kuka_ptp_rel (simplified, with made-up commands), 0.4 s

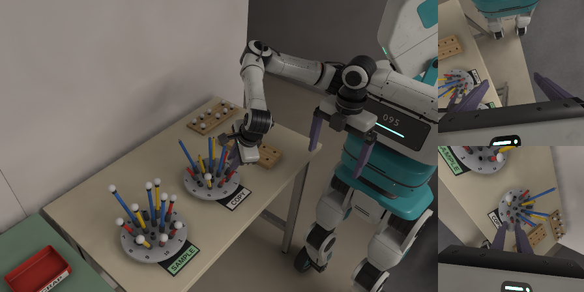R joints 115 38 -113 93 -84 104 76, 476 -310 211, -7 -42 -91, -45 -80 40, 23. L joints 128 7 -93 83 -52 96 -102, 372 -29 356, 0 0 -100, 0 100 0, 128. Torso joints 394. Base. Camera 1049 285 988, -50 -57 -65, -75 66 0

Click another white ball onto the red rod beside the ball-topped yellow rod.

R: PTP_REL {A1 -5.55, A2 1.12, A3 -2.42, A4 1.78, A5 -4.54, A6 -4.89, A7 2.24}
R: GRIP(0.0)
L: PTP_REL {A1 -0.03, A2 0.17, A3 -0.01, A4 0.15, A5 -0.02, A6 -0.04, A7 -0.02}
